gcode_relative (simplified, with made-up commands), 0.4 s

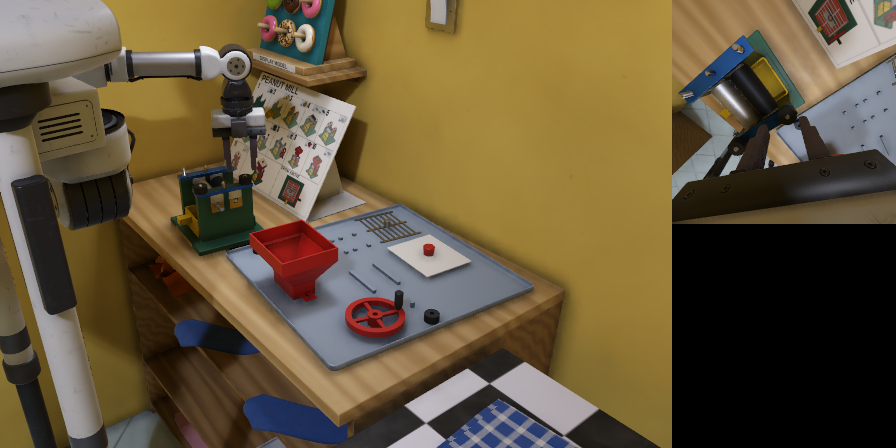R 649 201 179, 0 1 -100, 84 -55 0, 42. Base. Camera -77 -887 693, 61 65 -46, 73 -68 1

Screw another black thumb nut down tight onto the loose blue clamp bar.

G91 G1 X-10.7 Y-38.5 Z-0.4 A0.1 B0.0 C-33.0 S42.1
